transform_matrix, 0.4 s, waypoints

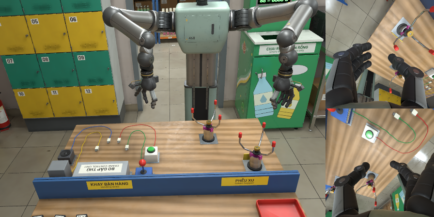R 539 -257 299, 0 0 -100, -78 -62 0, 45, tips 0 -32 145, 23 103 129, 0 30 147, -23 102 129. L 544 363 299, -1 -1 -100, 62 -78 0, 37, tips 0 28 145, 23 -26 147, 0 -26 146, -23 -26 146. Base. Camera 1760 -17 996, -85 -12 -51, -11 99 -5
right matrix: 0.622 -0.783 0.000 0.539 -0.783 -0.622 -0.001 -0.257 0.001 0.001 -1.000 0.299; gripper: 0.045; thumb: 0.000 -0.032 0.145; index: 0.023 0.103 0.129; middle: 0.000 0.030 0.147; ring: -0.023 0.102 0.129
left matrix: 0.783 0.621 -0.008 0.544 0.621 -0.783 -0.009 0.363 -0.012 0.002 -1.000 0.299; gripper: 0.037; thumb: 0.000 0.028 0.145; index: 0.023 -0.026 0.147; middle: 0.000 -0.026 0.146; ring: -0.023 -0.026 0.146
base: 0.000 0.000 0.000

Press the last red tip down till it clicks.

done
